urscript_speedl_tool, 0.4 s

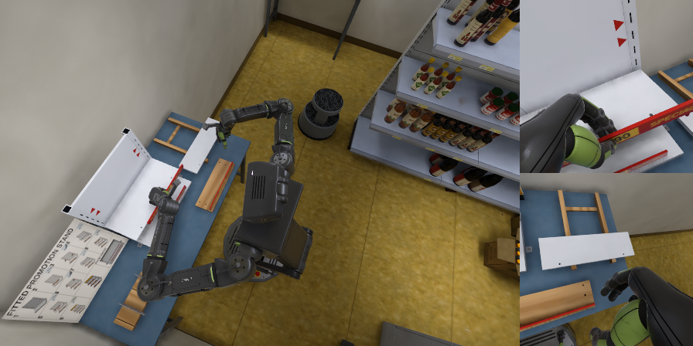R -109 1079 633, 9 91 -41, -38 41 83, 49, tips 15 15 124, 24 79 125, 6 79 125, -10 41 66, -21 39 60. L -378 1138 376, 6 94 35, 94 7 -35, 1, tips 15 -38 123, 24 -53 125, 5 -54 125, -10 -42 56, -22 -42 51. Base. Camera 1394, 7 91 40, 100 -8 0

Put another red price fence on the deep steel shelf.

speedl(in_tool([0.000, 0.000, 0.000, 0.00, 0.00, 0.00]), a=5) # right
rq_move(124) # right
set_thumb([0.000, 0.000, 0.000]) # right
set_index([0.000, 0.000, 0.000]) # right
set_middle([0.000, 0.000, 0.000]) # right
set_ring([0.000, 0.000, 0.000]) # right
set_little([0.000, 0.000, 0.000]) # right
speedl(in_tool([-0.087, -0.071, -0.050, 0.03, -0.01, 0.02]), a=5) # left
rq_move(255) # left
set_thumb([0.000, 0.000, 0.000]) # left
set_index([0.000, 0.000, 0.000]) # left
set_middle([0.000, 0.000, 0.000]) # left
set_ring([0.000, 0.000, 0.000]) # left
set_little([0.000, 0.000, 0.000]) # left
set_base([0.000, 0.000, 0.000])
